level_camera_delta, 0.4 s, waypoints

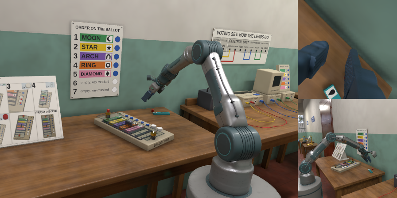R 34 448 1563, -43 78 46, 51 -21 84, 30. Base. Camera 551, 3 28 96, 100 -10 0

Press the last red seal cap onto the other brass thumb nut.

R540550543495510496500
